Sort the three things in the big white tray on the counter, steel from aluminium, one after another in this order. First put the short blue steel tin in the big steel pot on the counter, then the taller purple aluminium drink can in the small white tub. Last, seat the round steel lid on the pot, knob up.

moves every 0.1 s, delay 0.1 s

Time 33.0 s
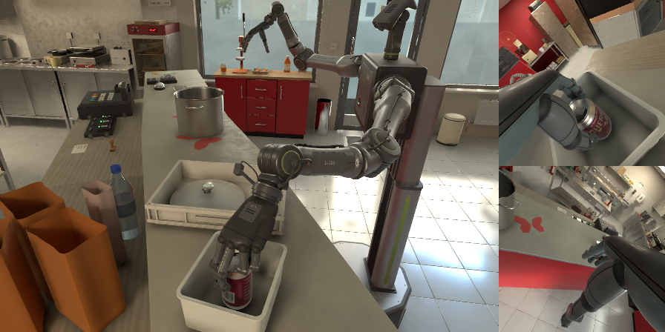C528 R512575748500600500401500514114t518487647i525624648m505625649r485625645l467623622e586588755 L497632374494599492555510583076t518491648i529397649m508397649r488452578l475453570e587596445

L502472501
L502459502
L500451510500502500500
L495449523501505499500
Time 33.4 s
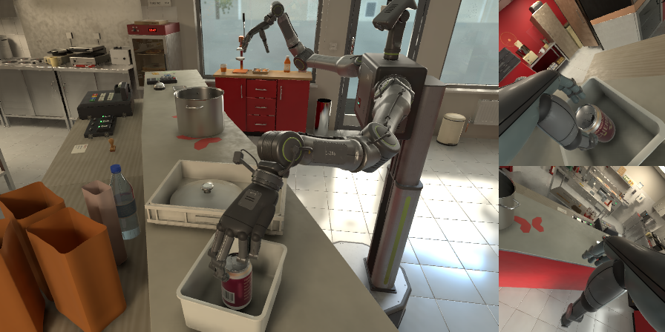C528 R511574748500600500401500514114t518487647i525624648m505625649r485625645l467623622e586588755 L497620374494599492556510582076t518491648i529397649m508397649r488452578l474454571e586590445

L489457539502508499500
L484467551502511498500
L482479559502512498500
L482487562502513498500
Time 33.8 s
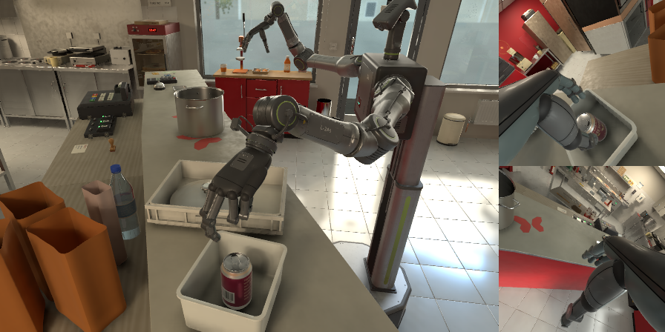C528 R512575748500600500401500514114t518487647i525624648m505625649r485625645l467623622e586588755 L492608387495600494563508577076t518491648i529397649m508397649r488452578l474454571e585587445

L483492564502513499500
L484495565503514499500
L484498565503514500500t500497500i500503500m500504500
L484499566503514500500t500495500i500506500m500505500
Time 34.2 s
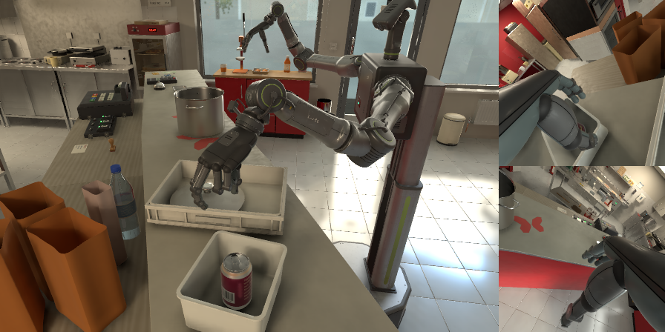C528 R512574748500600500401500514114t518487647i525624648m505625649r485625645l467623622e586588755 L484606412496600497576505564075t518491648i529398649m508398649r488452578l474454571e583590446

L485501566502513501500i500504500m500505500
L485502566502513501500t500496500i500505500m500505500
L486504565502513501500t500496500i500505500m500505500
L487505565502514501500t500496500
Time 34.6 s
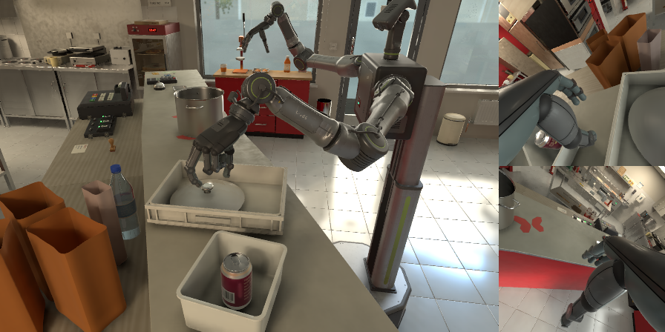C528 R511575748500600500401500514114t518487647i525624648m505625649r485625645l467623622e586588755 L479606431494600499584505554064t518486648i529404649m508404649r488452578l474454571e581594448

L488507565502514501500t500499500i500501500m500501500
L488510565502513502500t500495499i499503499m500503499r500500499l501500499
L489515564503513502500t500499500i500501500m500501500r500500501l501500500
L489522561502512502500t500499500r500500501
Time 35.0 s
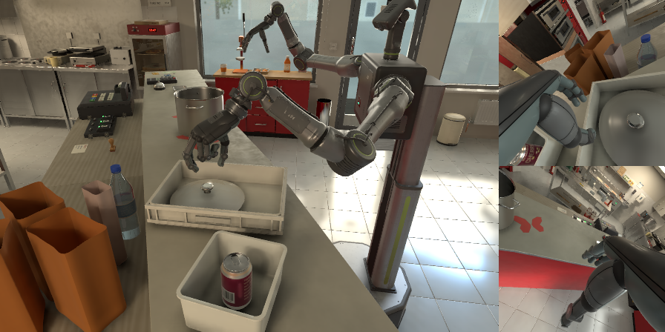C528 R512575748500600500401500514114t518487647i525624648m505625649r485625645l467623622e586588755 L473609454493600501592506539056t518481648i528408649m508408649r488452578l475454570e575601452

L491530551502510501500i500499500m500499500l500500501
L494539537502507501500
L497542521501504501500
L500538510
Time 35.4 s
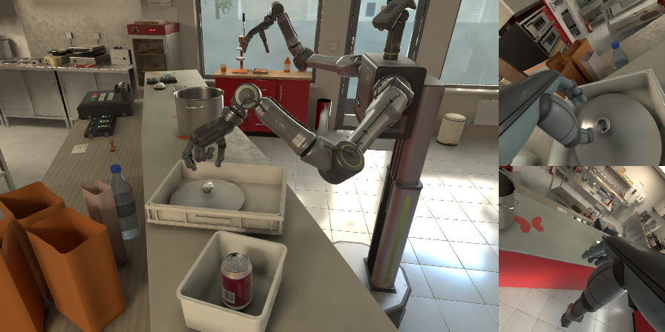C528 R511575749500600500401500514114t518487647i525624648m505625649r485625645l467623622e586588755 L470621471492600504596507529057t518482648i528407649m508407649r488452579l475454571e571611458

L502527503
L502514501
hold
hold
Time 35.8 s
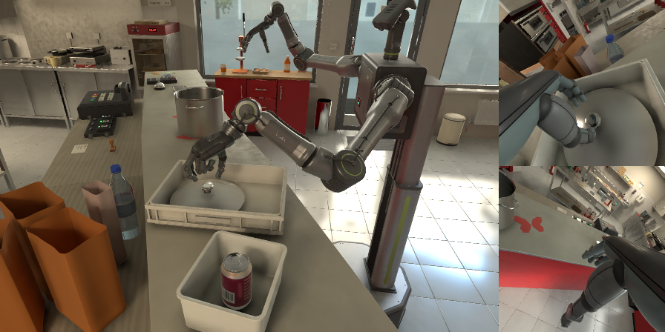C528 R512574748500600500401500514114t518487647i525624648m505625649r485625645l467623622e586588755 L469630472491600504596507528057t518482648i528407649m508407649r488452579l475453571e573618459

hold
hold
L501508499
L500516499501501500500
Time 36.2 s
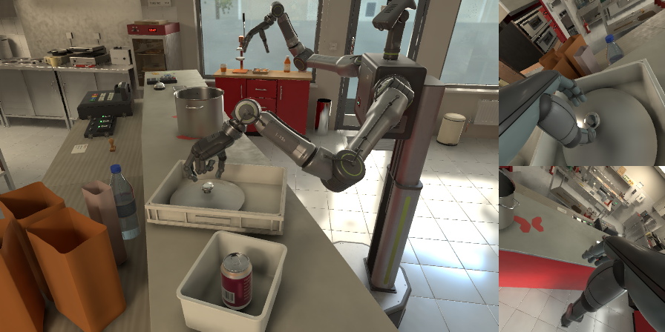C528 R512575748500600500401500514114t518487647i525624648m505625649r485625645l467623622e586588755 L469630473491600504596507528057t518482648i528407649m508407649r488452579l475453571e573619459

L500523499
L501523500
L501520501
L502515501
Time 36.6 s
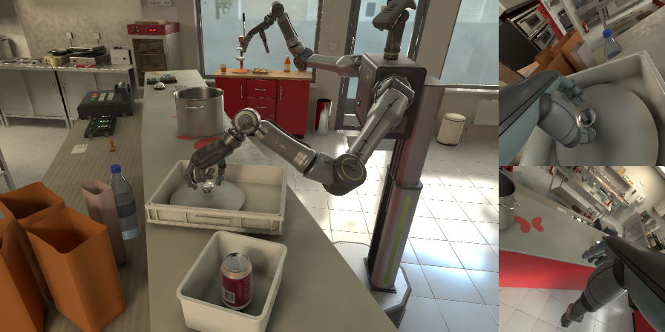C528 R511575748500600500401500514114t518487647i525624648m505625649r485625645l467623622e586588755 L469639472491599505596507527057t518482648i528407649m508407649r488452579l475453571e575623460

L502508501
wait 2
Lt500498500i500501500m500501500
Lt500495500i500505500m500505500
hold
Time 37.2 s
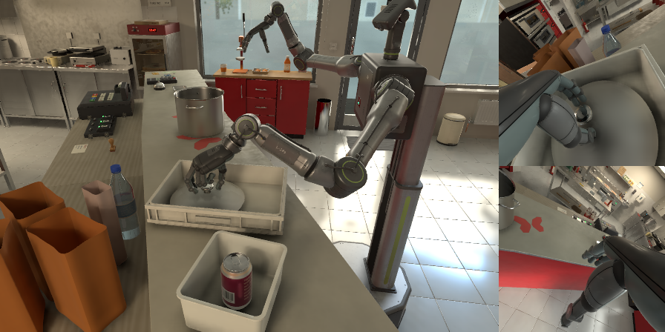C528 R512575748500600500401500514114t518487647i525624648m505625649r485625645l467623622e586588755 L469641473491599505596507527056t518482648i528407649m508407649r488452579l475453571e576625460

Lt500496500i500505500m500505500
Lt500496500i500504500m500505500
Lt500496500i500504500m500505500
Lt500496500i500504500m500505500
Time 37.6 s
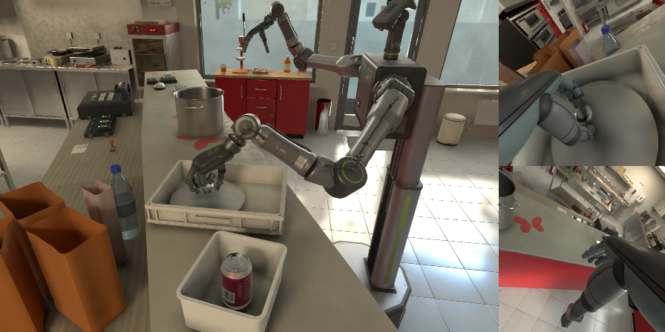C528 R512575748500600500401500514114t518487647i525624648m505625649r485625645l467623622e586588755 L469641473491599505596507527045t518476648i528414649m507414649r488452579l475453571e576625460

Lt500496500i500504500m500505500
Lt500496500i500504500m500505500
Lt499496500i500504500m500505500
Lt499501500i500504500m500499500
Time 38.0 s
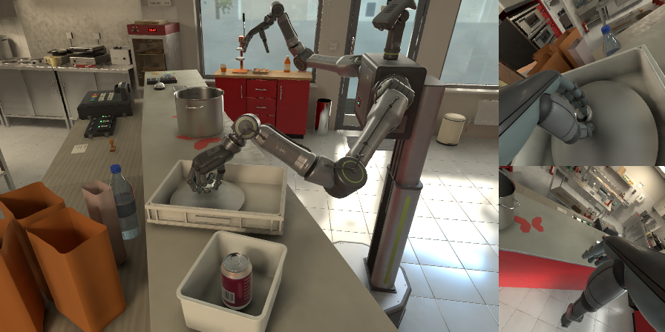C528 R512575748500600500401500514114t518487647i525624648m505625649r485625645l467623622e586588755 L469641473491599505596507527034t518472648i528420649m507421649r488452579l475453571e576625460

Lt500499500i500499500m500501500
Lt501489498i499503499m500505498r500500498l500500499
Lt502479495i499508498m500510497r500500496l500500497
Li499509498l501500497
Lt501481495i499509498m499510497r500500496l501499497
